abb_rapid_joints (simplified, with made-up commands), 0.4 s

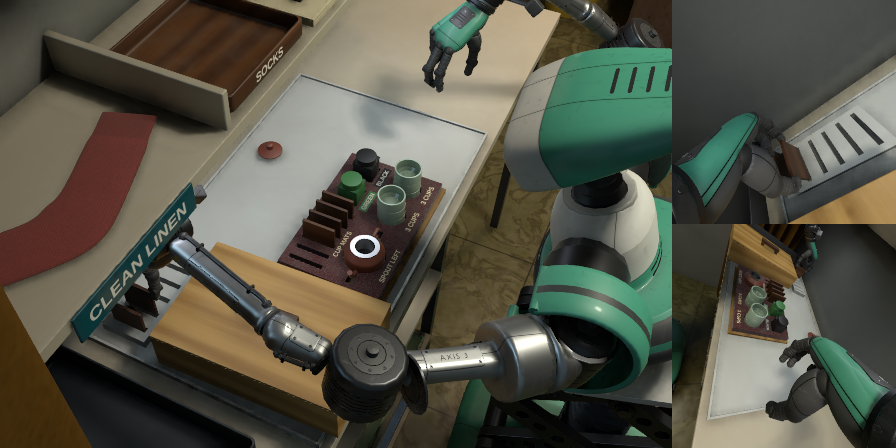R joints -7 80 60 121 116 -89 -23, 412 -322 958, 0 0 -100, 58 82 0, 62, tips 15 8 124, 24 85 125, 6 85 125, -10 40 66, -22 39 59. L joints 122 41 -97 61 88 -60 17, 758 289 892, 0 0 -100, -100 8 0, 37, tips 15 -10 124, 15 -81 125, 6 -43 69, -10 -40 62, -21 -39 56. Torso joints 103. Base. Camera 202 840 1866, 24 -61 -76, -93 -36 0
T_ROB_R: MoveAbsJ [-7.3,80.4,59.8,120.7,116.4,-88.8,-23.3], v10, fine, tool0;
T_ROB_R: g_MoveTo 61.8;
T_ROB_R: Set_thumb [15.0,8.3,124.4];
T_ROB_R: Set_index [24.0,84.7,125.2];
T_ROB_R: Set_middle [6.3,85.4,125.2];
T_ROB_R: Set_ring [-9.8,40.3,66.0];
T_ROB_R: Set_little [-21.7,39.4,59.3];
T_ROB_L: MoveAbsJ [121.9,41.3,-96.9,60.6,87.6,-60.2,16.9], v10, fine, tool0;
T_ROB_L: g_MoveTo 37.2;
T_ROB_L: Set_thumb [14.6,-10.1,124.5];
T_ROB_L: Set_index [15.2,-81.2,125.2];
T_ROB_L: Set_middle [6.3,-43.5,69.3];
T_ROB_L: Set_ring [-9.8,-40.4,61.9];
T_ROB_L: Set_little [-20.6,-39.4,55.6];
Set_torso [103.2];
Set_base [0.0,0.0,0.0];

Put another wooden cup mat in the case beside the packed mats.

T_ROB_R: MoveAbsJ [-7.4,80.4,59.8,120.7,116.4,-88.8,-23.3], v10, fine, tool0;
T_ROB_R: g_MoveTo 61.9;
T_ROB_R: Set_thumb [15.1,8.3,124.4];
T_ROB_R: Set_index [24.0,84.8,125.2];
T_ROB_R: Set_middle [6.2,84.7,125.2];
T_ROB_R: Set_ring [-9.8,40.4,66.2];
T_ROB_R: Set_little [-21.3,39.6,58.9];
T_ROB_L: MoveAbsJ [125.1,37.2,-97.3,68.0,83.3,-63.0,29.4], v300, fine, tool0;
T_ROB_L: g_MoveTo 22.2;
T_ROB_L: Set_thumb [16.0,-32.8,121.4];
T_ROB_L: Set_index [17.1,-58.7,121.2];
T_ROB_L: Set_middle [6.3,-43.5,64.4];
T_ROB_L: Set_ring [-9.8,-41.3,57.3];
T_ROB_L: Set_little [-21.0,-40.4,52.4];
